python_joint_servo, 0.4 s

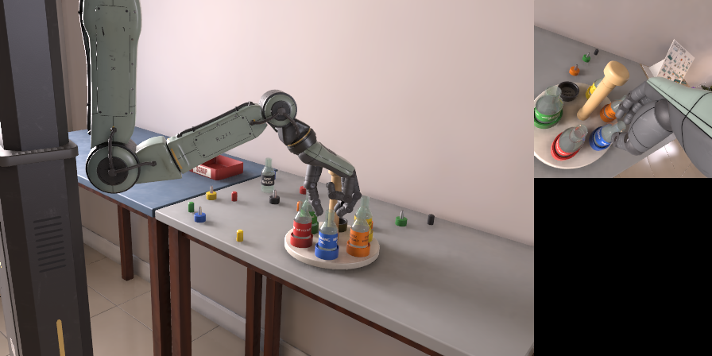R joints 24 -11 126 -4 -77 4, 461 -163 135, 1 -3 -100, 88 -48 3, 27, tips 19 33 148, 31 79 149, 8 79 149, -13 49 78. Torso joints 744. Base. Camera -277 -937 561, 56 77 -32, 82 -58 4
arm.servo_j([0.413, -0.194, 2.200, -0.072, -1.336, 0.071])
arm.gripper.move(0.027)
arm.move_thumb(0.019, 0.033, 0.148)
arm.move_index(0.031, 0.079, 0.149)
arm.move_middle(0.008, 0.079, 0.149)
arm.move_ring(-0.013, 0.049, 0.078)
torso.move(0.744)
base.move(0.000, 0.000, 0.000)

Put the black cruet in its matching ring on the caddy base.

arm.servo_j([0.272, -0.228, 2.363, -0.191, -1.500, 0.245])
arm.gripper.move(0.029)
arm.move_thumb(0.019, 0.032, 0.148)
arm.move_index(0.030, 0.080, 0.149)
arm.move_middle(0.008, 0.080, 0.149)
arm.move_ring(-0.013, 0.049, 0.080)
